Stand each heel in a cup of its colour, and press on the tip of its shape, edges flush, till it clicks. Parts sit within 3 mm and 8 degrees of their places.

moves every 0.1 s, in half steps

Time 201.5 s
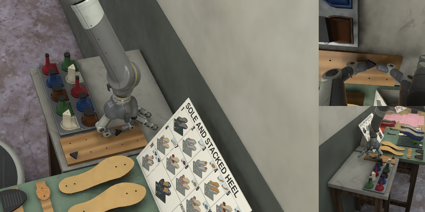C548 R508858532500600500591500541022t500477658i530625657m500522660r470625657e449716562

Rt500499500
Rt500504500m500496500
Rt500502499i500499500m500498499r500499501
Rt500504498i500497503m500495498r500497503
Rt500500499i500500499m500498499r500499500
Rt500502499i500501499m500496499r500498501
Ri500498501m500496499r500497503
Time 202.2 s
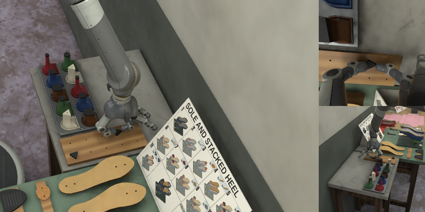C548 R508858532500600500591500541018t500478657i530621660m500519659r470622659e449716562

Ri500492506r500493506
R500498500t500503499i500492506m500495499r500492506
R500494500t500504498i500492506m500494498r500492506
R500486500t500505498i500492505r500492506
R498478499i500492505m500493497r500492505
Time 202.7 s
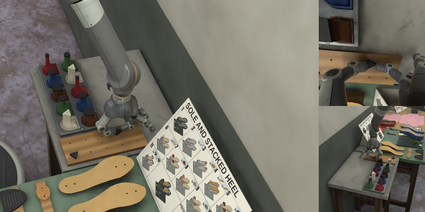C548 R508857532500600500591500541017t500478658i530613666m500519660r470613666e448714562

R492466499500506500500i500492505r500492505
R485458501500516500500t500505498i500492505r500492505
R471460502500526500500i500492504r500492505
R459466501500532500500i500492504r500492504e489456524
R452470501502534501500i500493504m500492496r500495502
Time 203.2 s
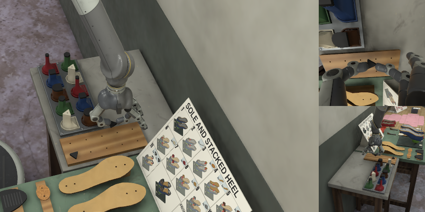C548 R502847532501600500597499523017t500479658i530600673m500519660r470601674e446702566

R450474502501534503500i500495503r500497501
R450478502499534502500i500496502r500496501
R450478502500534500500
R448480501502534501500
R448482501501534503500
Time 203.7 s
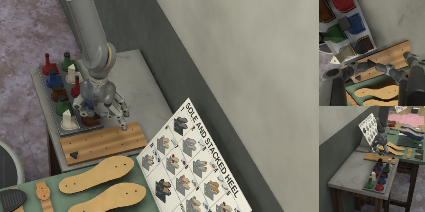C548 R488840532501600500599499490016t500479658i530595676m500518660r470594676e442691569

R448482501499534502500
R448482501499534502500
R445482503499534502500e485474518
R446484501500534500500e485474518
R447484503502534501500e485474511
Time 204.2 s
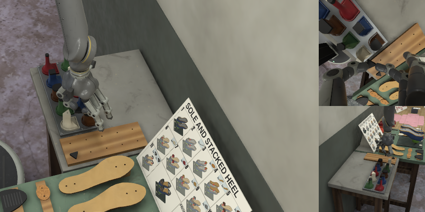C548 R473835533501600500590499457017t500479658i530595676m500518660r470594676e437682573

R450486502501532503500e486476508
R461490500499526502500e489482506
R474494501500518500500e492488505
R487496501500508500500e496494500
R494498500499504502500e499498502
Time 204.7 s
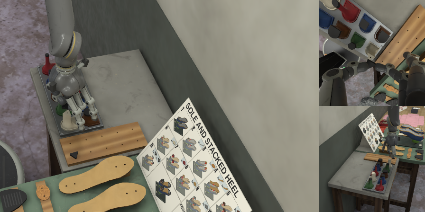C548 R464832533501600500579499439017t500478658i530595676m500518660r470594676e434677574

Re501502503
hold
R499500502
hold
R500500500
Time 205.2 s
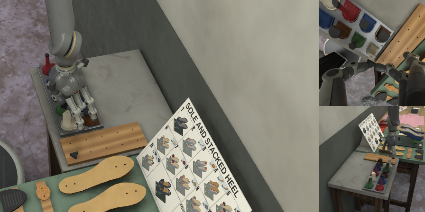C548 R463832533500600500579500438017t500478658i530595676m500518660r470594676e435677574

hold
hold
R502510501
R505520504500498500500
R505524504
R504522501
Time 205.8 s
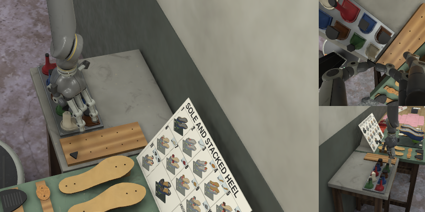C548 R464835534500600500579500439017t500478659i530595676m500518660r470594676e436680574

R500516500
R500510500
R500510500
R500512500
hold
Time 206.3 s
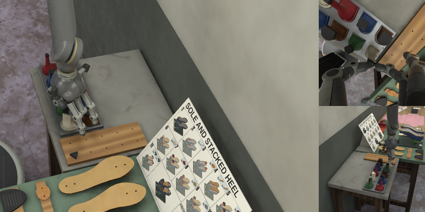C548 R464839534500600500579500439017t500478658i530595676m500519660r470594676e438683572

hold
hold
Rt500503499m500496499
Rt500499500m500499500
R500500500t500498500m500501500
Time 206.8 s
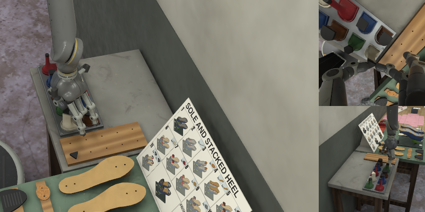C548 R464839534500600500579500439017t500479658i530595676m500519660r470594676e438683572

R500494500m500502500
R499488502
R499486502i500512494r500512494e495494509
Ri500517491r500517491e496496505
Ri500521487r500522488
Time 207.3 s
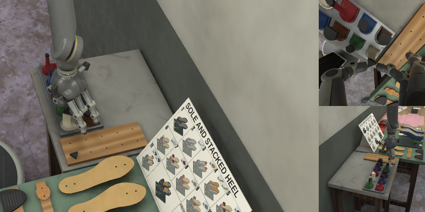C548 R464837534500600500579500439021t500477658i530603672m500521660r470603672e437681574

Ri500519487r500515490
Rr500513490
Rt500504500i500510492m500496500r500508493
R500502500t500505500i500505496m500495500
Rm500495500
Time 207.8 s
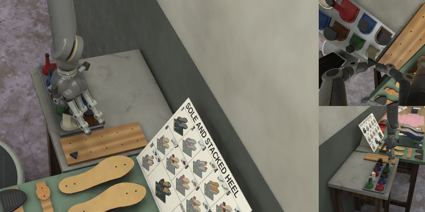C548 R464837534500600500579500439016t500479658i530624658m500518660r470620661e437681573

R500502500t500504500m500495500
R500504500t500503500m500496500
Rt500503500
R500504500t500500499m500498499
R500508500t500503498i500497502m500493497r500499500
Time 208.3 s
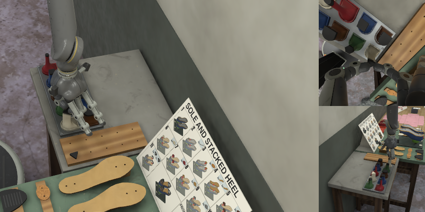C548 R464838534500600500579500439007t500483658i530625657m500513660r470622659e437682573

R500510500t500500499i500499500m500498499r500502498
R500512500t500503499i500497503m500495497r500500499
R500516500t500505499i500493506m500494497r500498502
R501518498t500504500r500494505
R501518496i500492507m500496499r500493505
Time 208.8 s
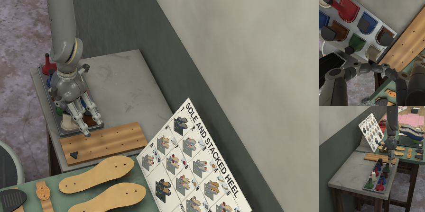C548 R464840535500600500579500439000t500486654i530617664m500506656r470617664e438683572

R503516497i500493505m500498500r500493505
Rt500501502i500496503m500500501r500494504
Ri500496503m500501501r500494504
Rt500500502i500497502m500502502
Ri500501499m500503502r500498501
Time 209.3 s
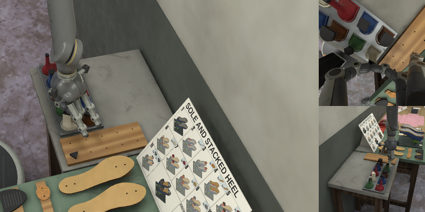C548 R464841535500600500579500439000t500486654i530609669m500506656r470607671e438684572

Rt500499503i500504497r500502499
Rm500503503r500504497
Ri500502498
R501508496i500501499r500505496
R501496496t500497503i500503497m500506503r500510492e499498502
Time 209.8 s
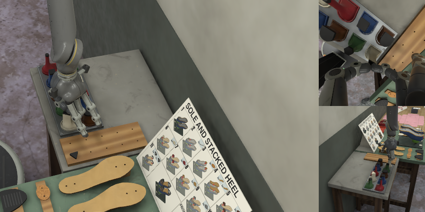C548 R464841535500600500579500439000t500486655i530612667m500507657r470606671e438684572

R501486496t500492503i500509493m500512503r500510493e495490507
R502480494500494500500t500489502i500512491m500515502r500516487e493486502
R501480492500486500500i500510492e494486493
R504490484500480500500r500509492e498492482
R509500478500476500500t500497500r500508493e503500475
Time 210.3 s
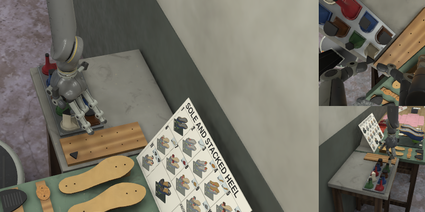C548 R465837533500600500584500445023t500476658i530623658m500522660r470619662e437681571

R508504473500470500500r500505496e507504471
R507504475500466500500e506502468
R507504475500464500500r500502498e505504465
R507506475500464500500e505504465
R507508475500464500500e505506465
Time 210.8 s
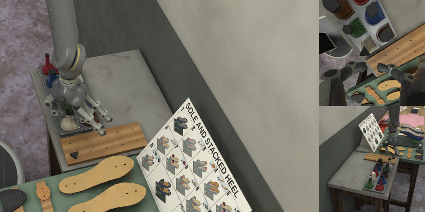C548 R467838526500600500597500474026t500474658i530625657m500524660r470624658e438682562

R509508476500466500500e505506465
R507508475500466500500e502506467
R507508475500464500500e502506467
R507508475500464500500e502508467
R507508475500466500500e502508467
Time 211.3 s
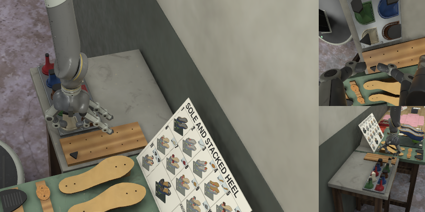C548 R469840519500600500600500509026t500474658i530625657m500524660r470625657e439683553

R507510477500466500500e503510469
R507512477500464500500e502510467
R509512478501464498500e501510468
R507510475501466498500e501510470
R507512477500466500500e500510468
